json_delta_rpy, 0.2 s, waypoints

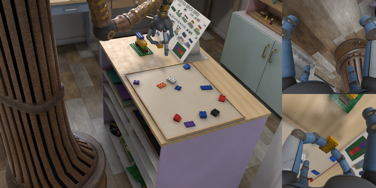R 630 -339 909, 0 0 -100, 70 -72 0, 25, tips 0 -22 163, 116 0 177, 0 22 163, -115 0 177. L 429 493 640, 0 0 -100, 85 -53 0, 195, tips 0 110 179, 110 0 179, 0 -110 179, -110 0 179. Base. Camera -848 -930 1787, 71 33 -62, 46 -89 5

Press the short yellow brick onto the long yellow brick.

{"right": {"position": {"x": 28.5, "y": 56.9, "z": 8.2}, "rotation": {"roll": 0.5, "pitch": -0.4, "yaw": 4.5}, "grip": 0.05, "thumb": {"thumb_x": 0.0, "thumb_y": 15.9, "thumb_z": -12.3}, "index": {"index_x": 0.7, "index_y": 0.0, "index_z": 0.1}, "middle": {"middle_x": 1.0, "middle_y": -23.9, "middle_z": -18.5}, "ring": {"ring_x": -0.1, "ring_y": 0.0, "ring_z": -0.1}}, "left": {"position": {"x": 0.0, "y": 0.0, "z": 0.1}}, "base": {"forward": 0.0, "left": 0.1, "turn_left": 0.0}}
